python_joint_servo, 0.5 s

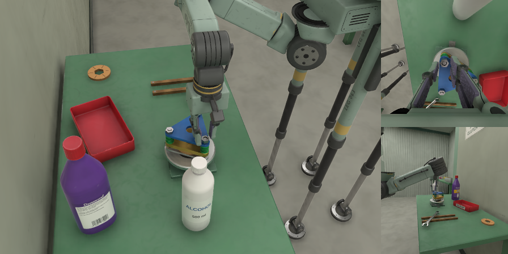R joints 32 113 -75 108 -64 96 -7, 614 203 145, 0 0 -100, 100 -5 0, 26. Torso joints 511. Base. Camera 847 765 816, -22 -64 -73, -95 31 2
arm.servo_j([0.551, 1.964, -1.311, 1.877, -1.112, 1.683, -0.114])
arm.gripper.move(0.026)
torso.move(0.511)
base.move(0.000, 0.000, 0.000)

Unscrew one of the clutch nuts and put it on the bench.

arm.servo_j([0.546, 1.964, -1.308, 1.888, -1.111, 1.680, 0.986])
torso.move(0.513)
